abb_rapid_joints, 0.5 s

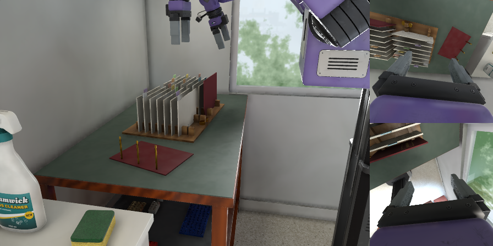R joints 147 55 27 93 67 124 -19, 452 -449 325, -28 -26 -92, -5 -96 28, 94. L joints 138 -7 44 69 2 -90 71, 521 -35 363, 0 0 -100, 0 100 0, 94. Torso joints 818. Base. Camera 178 964 436, 30 -89 -34, -95 -31 -1
T_ROB_R: MoveAbsJ [147.4,55.1,27.2,93.3,66.8,123.6,-19.3], vmax, fine, tool0;
T_ROB_R: g_MoveTo 94.0;
T_ROB_L: MoveAbsJ [137.7,-7.1,43.6,68.9,2.4,-89.9,71.4], vmax, fine, tool0;
T_ROB_L: g_MoveTo 94.0;
Set_torso [817.8];
Set_base [0.0,0.0,0.0];

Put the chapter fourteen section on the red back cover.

T_ROB_R: MoveAbsJ [147.7,55.3,27.1,93.5,66.6,123.6,-19.3], vmax, fine, tool0;
T_ROB_L: MoveAbsJ [137.8,-7.4,43.6,68.8,2.5,-90.0,71.5], vmax, fine, tool0;
Set_base [3.3,0.3,13.6];
